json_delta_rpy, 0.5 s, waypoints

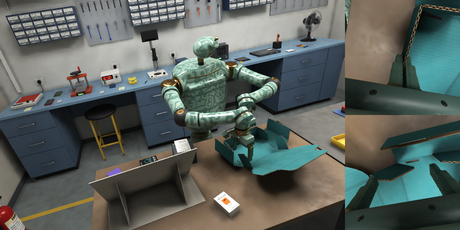R 585 -128 84, 1 0 -100, -100 2 -1, 95. L 442 34 54, 3 1 -100, 100 -1 3, 3. Base. Camera 1214 -733 785, -82 34 -47, 45 88 -14

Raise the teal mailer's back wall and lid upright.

{"right": {"position": {"x": -36.0, "y": 3.1, "z": 4.8}, "rotation": {"roll": 0.0, "pitch": 0.6, "yaw": 0.1}, "grip": 0.85}, "left": {"position": {"x": -2.5, "y": 0.5, "z": -6.4}, "rotation": {"roll": 0.1, "pitch": 1.3, "yaw": 0.8}, "grip": 0.00}, "base": {"forward": -0.1, "left": 0.0, "turn_left": 0.0}}
